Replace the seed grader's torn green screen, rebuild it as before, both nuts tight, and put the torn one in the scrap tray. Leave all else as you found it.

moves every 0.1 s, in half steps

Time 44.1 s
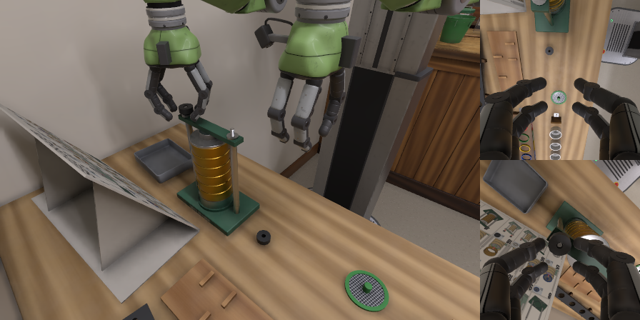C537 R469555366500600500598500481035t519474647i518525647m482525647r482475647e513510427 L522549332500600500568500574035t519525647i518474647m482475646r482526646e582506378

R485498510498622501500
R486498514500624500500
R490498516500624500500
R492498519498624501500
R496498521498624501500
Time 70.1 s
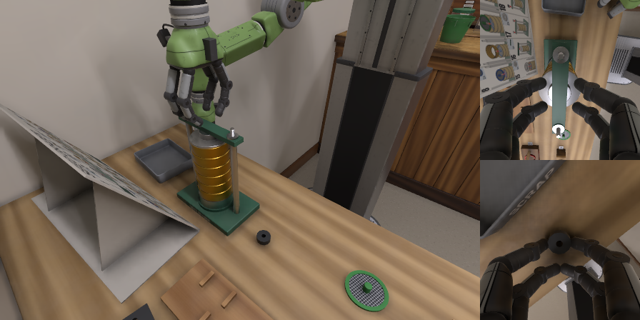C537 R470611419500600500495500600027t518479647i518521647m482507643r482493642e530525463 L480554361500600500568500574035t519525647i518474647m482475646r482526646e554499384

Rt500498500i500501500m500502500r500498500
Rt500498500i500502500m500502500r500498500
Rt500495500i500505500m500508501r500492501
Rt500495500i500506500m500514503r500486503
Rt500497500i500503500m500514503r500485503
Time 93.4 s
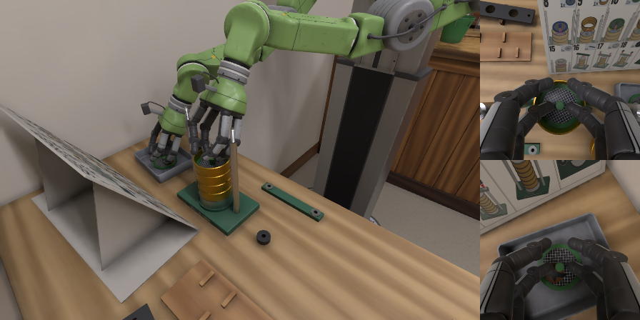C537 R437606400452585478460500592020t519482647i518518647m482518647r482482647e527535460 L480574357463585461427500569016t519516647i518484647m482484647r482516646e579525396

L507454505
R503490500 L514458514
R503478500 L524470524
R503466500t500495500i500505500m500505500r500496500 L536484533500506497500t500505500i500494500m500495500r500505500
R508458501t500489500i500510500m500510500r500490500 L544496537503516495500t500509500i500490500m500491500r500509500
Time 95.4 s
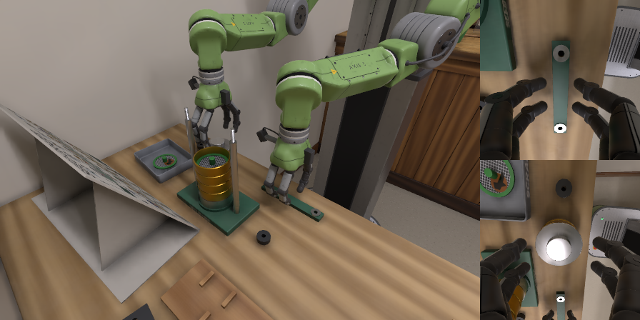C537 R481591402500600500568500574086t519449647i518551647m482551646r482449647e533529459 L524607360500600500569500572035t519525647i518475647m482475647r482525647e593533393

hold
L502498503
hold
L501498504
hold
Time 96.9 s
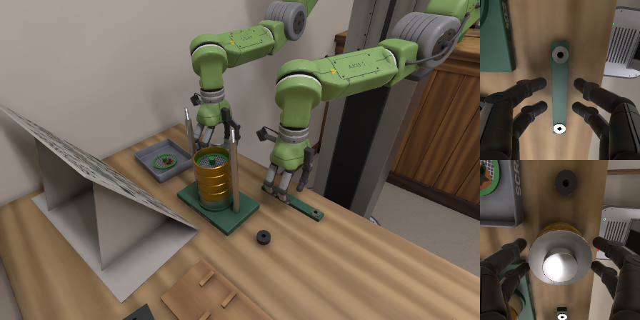C537 R480604401500600500568500573086t519449647i518551647m482551646r482449647e532532458 L524606361500600500569500572035t519525647i518475647m482475647r482525647e594533394

R501534502
R501528502t500505500i500498500m500497501r500502500
R501518502t500510500i500492500m500491501r500508500
R503508500t500512499i500489500m500488500r500511500
Ri500489500m500489500r500511500
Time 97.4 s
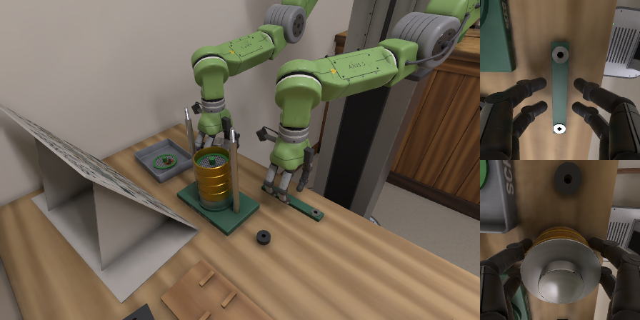C537 R480609401500600500568500573070t519458647i518544647m482543647r482457647e532534458 L524606361500600500569500572035t519525647i518475647m482475647r482525647e594533394

Rt500493500i500494500m500494500r500512500
Rt499498500i500494499m500494499r500505499
Rt499509499i500482497m500483497r500517497
Rt500519498i500470494m500470494r500530494
R500496500t500519497i500469493m500469493r500533493
R500484500
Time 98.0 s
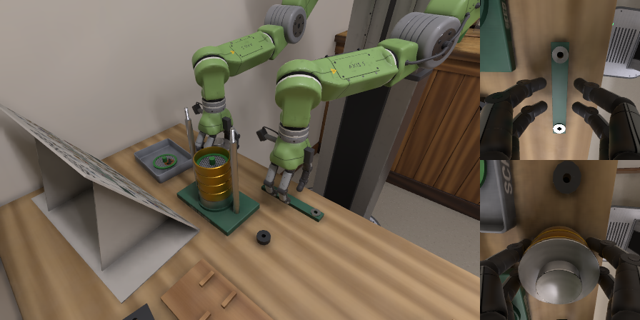C537 R481609401500600500568500573067t519457647i518540646m482539646r482458646e532534458 L524606361500600500569500572035t519525647i518475647m482475647r482525647e594533394

R501468502m500471493
R508448501
R518430501
R528412496
R532400492
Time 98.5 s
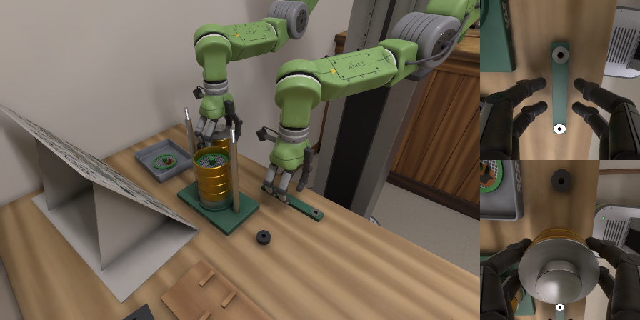C537 R483595401500600499568501573067t519457647i518540646m482539646r482458646e534531460 L524606361500600500569500572035t519525647i518475647m482475647r482525647e594533394

R535396483e506460495 Le499502498
R532398472
R524404456
R517412441
R508424423
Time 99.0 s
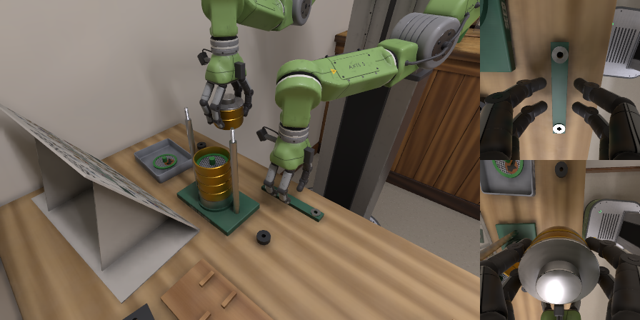C537 R490571392500600499568501573067t519457647i518540646m482539646r482458646e534521455 L524606361500600500569500572035t519525647i518475647m482475647r482525647e594533394

R498442413
R486466404
R476486402
R470506404
R469522415
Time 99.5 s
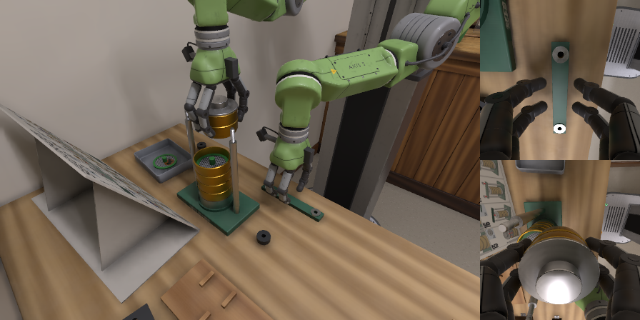C537 R486565368501600501568499573067t519457647i518540646m482539646r482458646e524513434 L524606361500600500569500572035t519525647i518475647m482475647r482525647e594533394

R477530442
R486526470
R495516491
hold
hold
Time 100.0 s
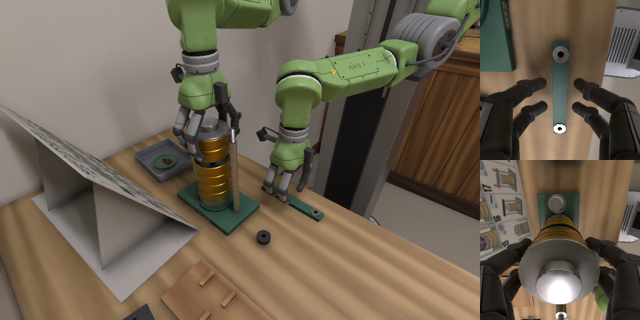C537 R482571359500600500568499573067t519457647i518540646m482539646r482458646e520512426 L524606361500600500569500572035t519525647i518475647m482475647r482525647e594533394

hold
hold
hold
R500498503
hold
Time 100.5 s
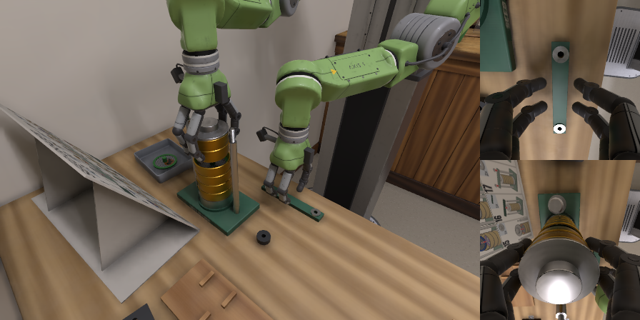C537 R482571359500600500568500573067t519457647i518540646m482539646r482458646e520512427 L524607361500600500569500572035t519525647i518475647m482475647r482525647e594533394

hold
hold
R502500503 L508502497
R501504502 L513506490500498500500
R501508502 L514508489
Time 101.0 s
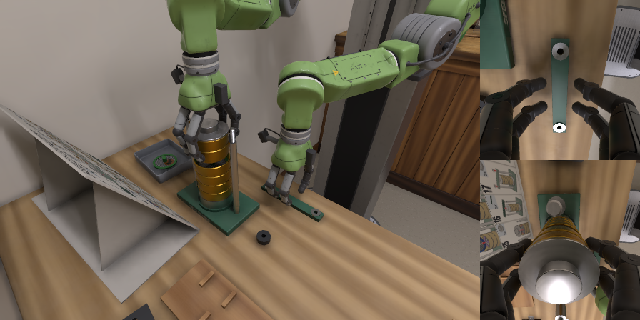C537 R482572359500600500568500573067t519457647i518540646m482539646r482458646e520512427 L526607360500600500569500573035t519525647i518475647m482475647r482525647e594534394

R501508502 L511510494
R502510503 L506516498
R502512503t500513499i500477496m500478496r500525496 L503520500t500497500i500503500m500503500r500497500
R502508503t500505500i500492500m500492500r500509500 L503514500t500491500i500508500m500509500r500492500
R501502502t500499500i500501500m500501500r500499500 L501506502t500497500i500503500m500503500r500497500
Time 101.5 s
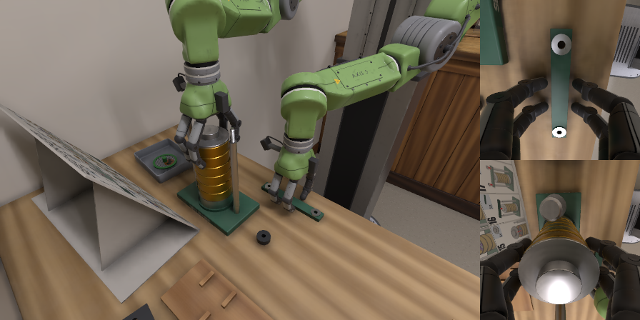C537 R482575359500600500568500573068t519457647i518541647m482540647r482458647e520514427 L527611359501600500568499573028t519521647i518477647m482478647r482523647e594535393

Rt500499500i500501500m500501500r500499500 Lt500495498i500507498m500507498r500493498
Rt500498500i500501500m500501500r500498500 Lt500492497i500512496m500512496r500488496
Rt500498500i500501500m500502500r500498500 Lt500490496i500514495m500514495r500486495
Rt500495500i500506500m500507500r500495500 Lt500491497r500488496
Rt500493500i500510500m500511500r500493500 Li500512496m500512496
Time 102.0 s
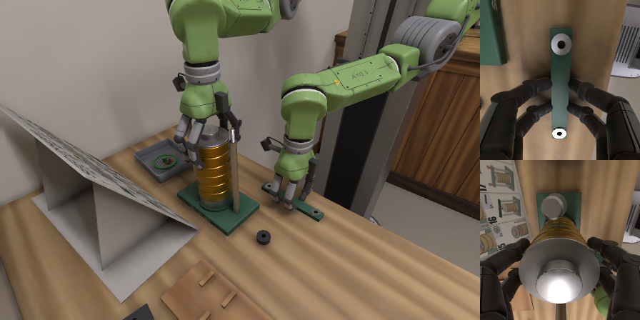C537 R482575359500600500568500573076t519453647i518545647m482544647r482454647e520514427 L527612359500600500568500573019t519517646i518482646m482483646r482518645e594535393

Rt499496500i500508500m500508500
R501498504i500504500r500497500
L500496500
hold
hold
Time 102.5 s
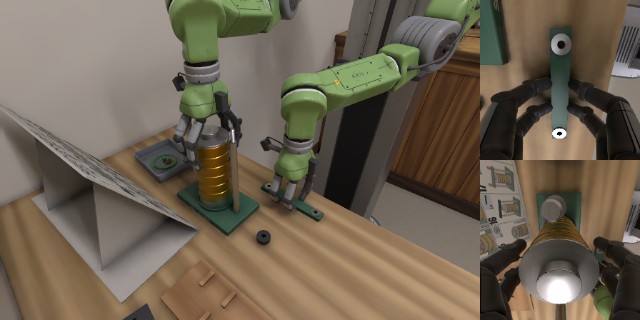C537 R482575359500600500568500573087t518449647i518552647m482552647r482449647e520514427 L527611358500600500568500573019t519517646i518482646m482483646r482518645e594535393

hold
R502478503 L501486502
R502456503t500505500i500498500m500498500r500502500 L500472503
R502440503t500510500i500492500m500492500r500508500 L499460506
R500438503t500512500i500489500m500489500r500512500 L496454508
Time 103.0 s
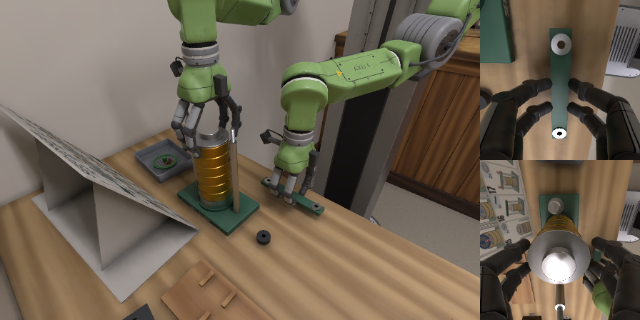C537 R482566360500600499568501573076t518455647i518547647m482547647r482453647e521511427 L526606359500600500568500573019t519517646i518482646m482483646r482518645e595533393

R485444507i500488500m500488500r500512500 L493448511
R468456518t500493500i500488500m500488500r500512500 L489446511
R448474541i500488500m500488500r500512500 L487448516500500500500
R436492568500498500500t500496500i500492500m500493500r500507500 L484448515
R441516597500492500500t500511499i500496499m500496499r500505499 L481446515
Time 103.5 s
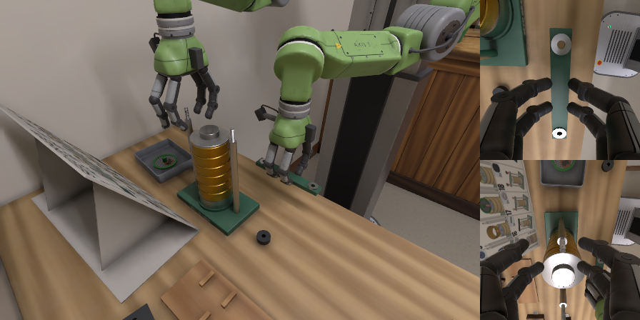C537 R470559369500600499567501574062t518453647i518531647m482532647r482469647e516507430 L523592362500600500568500573019t519517646i518482646m482483646r482518645e594529394

R456534616500486500500t500502500i500498500m500498500r500502500 L478446515
R478552621502472499500t500504500i500496500m500496500r500503500 L477446516
R493562620503460500500t500506500 L477446513
R505572613503452500500t500512500r500502500 L475448510
R510580607501452502500t500512500 L471448508
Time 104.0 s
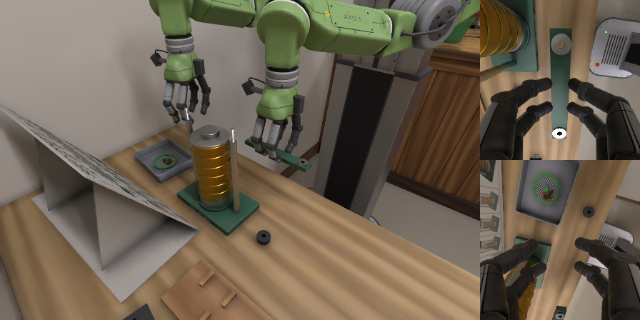C537 R466574399500600499541501591045t518467647i518527647m482528647r482473647e521518451 L516579365500600500568500573019t519517646i518482646m482483646r482518646e589523393

R515590597500452500500t500505499i500490498m500490498r500510498 L468448508
R519596589502452499500t500512497i500479494m500479494r500521494 L465448507
R520602574503454500500t500502500i500499500m500499500r500501500e535524541 L461446505e476484496
R516600556501458502500t500500501i500509502m500509502r500491502 L460446504
R510580533501468502500 L456446502
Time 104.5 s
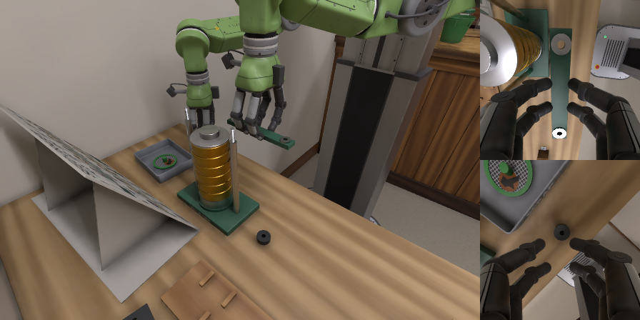C537 R470600419501600500502500600033t518473646i518523646m482523646r482477646e531527464 L506566366500600500568500573019t519517646i518482646m482483646r482518645e579517391

R507554512500478500500 L452446500
R502526503498488501500 L445448498
R503508500 L439448494
L443454492
R503498500 L450462491
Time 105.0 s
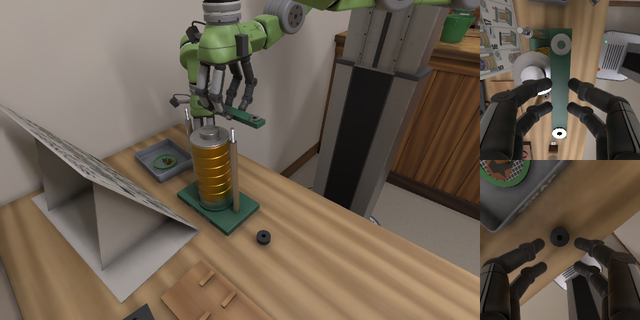C537 R470605419500600499495501600038t518473647i518527646m482527646r482473646e532529465 L491553365501600500568499573019t519517646i518482646m482483646r482518645e565506388

L461474493
L472482494
hold
L499496498
hold
hold
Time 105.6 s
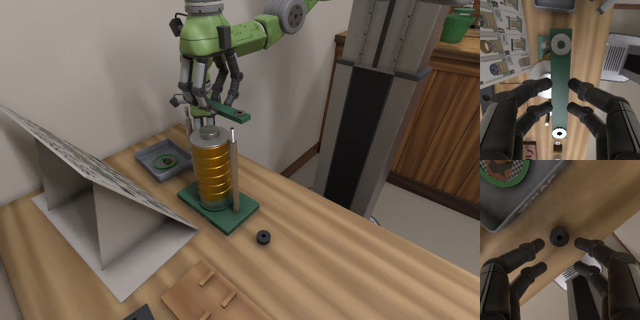C537 R470605419500600499495501600038t518473647i518527646m482527646r482473646e532529465 L485551364500600500568500573019t519517646i518482646m482483646r482518645e558501386

hold
hold
L504498499
R502498499
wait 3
R501510502 L498498494
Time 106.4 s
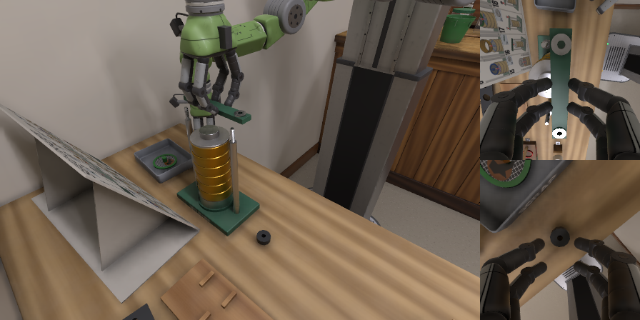C537 R470605419500600499495501600038t518473647i518527646m482527646r482473646e532529465 L486551363500600500568500573019t519517646i518482646m482483646r482518645e559501386

R501522502 L493496488
R501526502 L490494485
R500522500t500503500i500497500m500497500r500503500 L490496485
R503514500t500508500i500492500m500492500r500508500 L492500486
R503506500501500502500t500512500i500488500m500488500r500512500 L495504491
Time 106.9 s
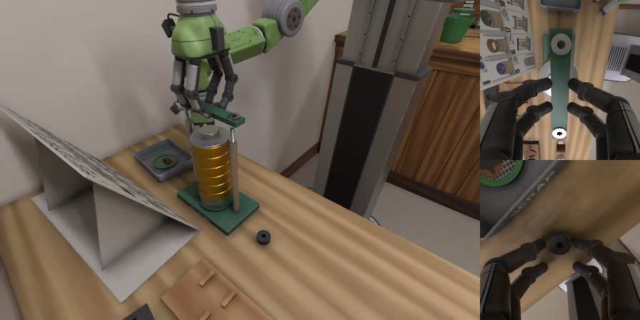C537 R470611419500600499495501600031t518476647i518524647m482524647r482476647e531530464 L483551360500600500568500573019t519517646i518482646m482483646r482518645e555499384

Rt500502499i500497499m500497499r500503499 L499510496
Rt500504498i500493497m500494498r500506498 L502514499
Rt500508496i500487495m500492496r500508496 L503518500
Rm500491497r500509497 L504518502
Rt500510497i500487496m500493497r500507497 L504520502
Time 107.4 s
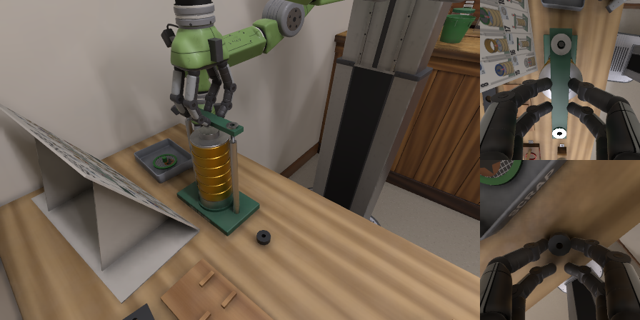C537 R470611419500600500495500600024t518480646i518520646m482512643r482488643e531531464 L482555359500600500568500573019t519517646i518482646m482483646r482518645e555501384

Rm500496499r500504499 L503518500
L503516500
L503514500t500494498i500509497m500509497r500491497
L504512502t500498499i500503499m500503499r500497499
L503504500t500501500i500499500m500499500r500501500
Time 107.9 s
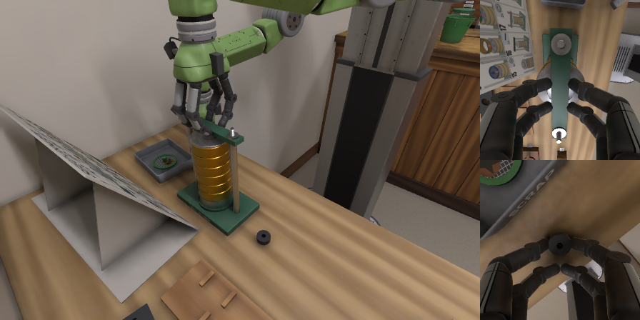C537 R470611419500600500495500600024t518480646i518520646m482508642r482492642e531531464 L482560359500600500568500573020t519518646i518482646m482482646r482518646e555504384

Lt500501500i500499500m500499500r500501500
Lt500502500i500498500m500498500r500502500
Lt500502500i500498500m500498500r500502500
Lt500504500i500496500m500496500r500504500
Lm500496500
Lt500503500i500497500m500496500r500503500
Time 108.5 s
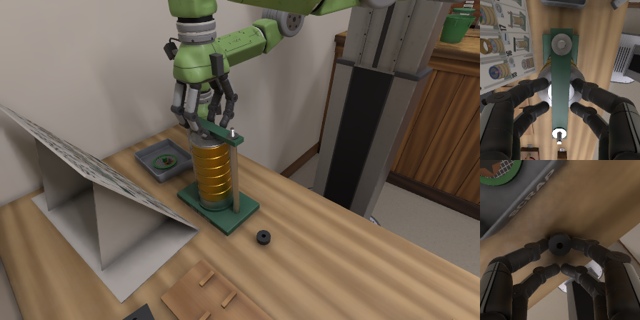C537 R470611419500600500495500600024t518480646i518520646m482508642r482492642e531531464 L482560359500600500568500573031t519523646i518477646m482477646r482523646e555504384

R503488500 L504486502r500502501
R503474500 L504466502t500502501i500498501
R502454493500490500500 L508452497t500503501i500497501m500498501r500503501
R502434483500474500500 L513454490500496500500r500502500
R504412466500456500500 L533466474500488500500m500498500
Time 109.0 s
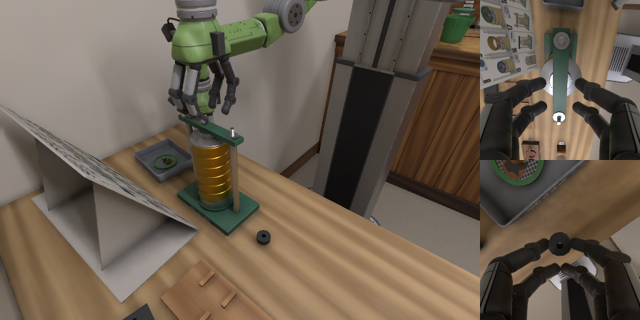C537 R470600417500600500483500599024t518480646i518520646m482508642r482492642e532528464 L483551358500600500567500574037t519527647i518474647m482474647r482526647e556500383

R505390448500440500500e490478485 L559476449500478500500e534504481
R506378434502432499500e488490481 L583492427500472500500e549516474
R509376424502430499500 L597506413502466499500
R508380417503430498500 L596530415502464499500
R506384414502428499500 L584558426500466497500
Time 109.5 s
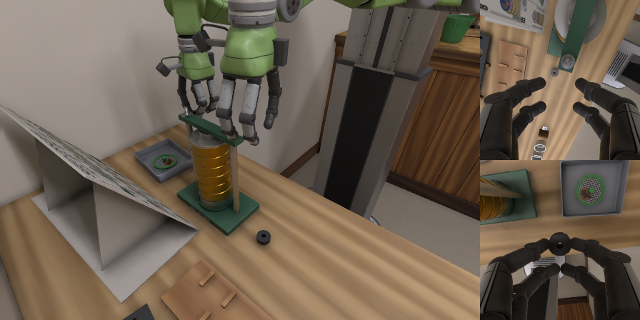C537 R471570399499600500430499571024t518480646i518520646m482508642r482492642e527520455 L505553339499600500544500590038t519527647i518473647m482473646r482527647e569503378

R508392413500430497500 L565590446499466498500
R506400411500434497500 L541612465499464498500
R506420424499446498500e475412443 L522630483499464498500e515564496
R504446443500462500500 L511636494498464501500
R504470469498478501500 L506634501498466501500
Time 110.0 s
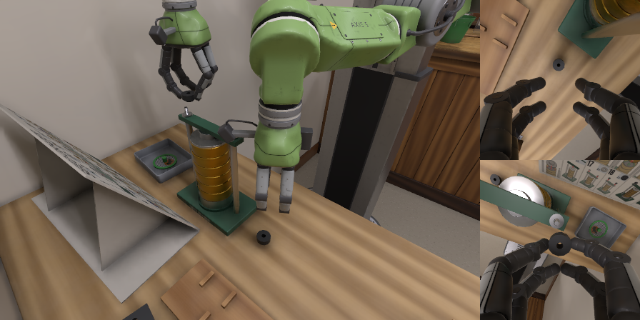C537 R472550380500600501405500531024t518480646i518520646m482508642r482492642e520500441 L512584332501600501514499599038t519527647i518473647m482473646r482527647e575517376

R504488489 L504626502498466501500
L502602503497472502500
R502500503499500498500 L501574504497480502500
L500540503497490502500
L500516503498496501500
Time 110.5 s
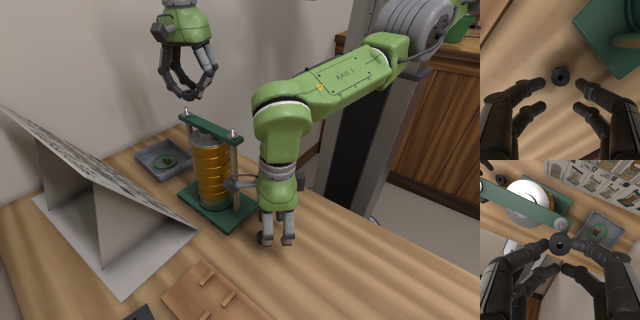C537 R473550379500600500404501529024t518480646i518520646m482508642r482492642e520499439 L513605332501600500496500600038t519527647i518473647m482473646r482527647e574524375

R500498503
hold
hold
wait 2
L500498503
hold
